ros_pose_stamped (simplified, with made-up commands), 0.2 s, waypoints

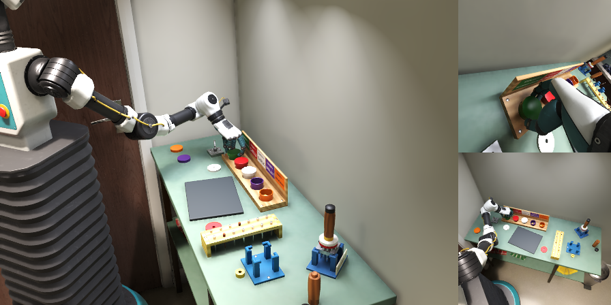R 503 -512 50, 0 0 -100, -18 -98 0, 47, tips 13 16 124, 24 78 125, 7 78 125, -10 43 56, -22 42 51. Base. Camera -948 -1223 873, 79 40 -46, 42 -90 -6
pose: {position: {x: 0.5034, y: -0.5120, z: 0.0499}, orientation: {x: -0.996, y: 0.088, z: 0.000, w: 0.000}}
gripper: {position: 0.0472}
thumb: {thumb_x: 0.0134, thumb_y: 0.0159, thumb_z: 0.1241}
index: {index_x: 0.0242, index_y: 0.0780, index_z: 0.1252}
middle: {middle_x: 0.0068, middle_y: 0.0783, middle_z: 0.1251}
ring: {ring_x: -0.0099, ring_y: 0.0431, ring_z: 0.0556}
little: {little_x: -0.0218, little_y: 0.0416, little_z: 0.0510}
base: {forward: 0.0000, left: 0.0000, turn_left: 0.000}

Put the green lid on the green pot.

pose: {position: {x: 0.5033, y: -0.5120, z: 0.0495}, orientation: {x: -0.996, y: 0.088, z: 0.000, w: 0.000}}
gripper: {position: 0.0324}
thumb: {thumb_x: 0.0174, thumb_y: 0.0489, thumb_z: 0.1151}
index: {index_x: 0.0220, index_y: 0.0606, index_z: 0.1222}
middle: {middle_x: 0.0065, middle_y: 0.0611, middle_z: 0.1202}
ring: {ring_x: -0.0101, ring_y: 0.0426, ring_z: 0.0562}
little: {little_x: -0.0211, little_y: 0.0407, little_z: 0.0519}
base: {forward: 0.0000, left: 0.0001, turn_left: 0.000}
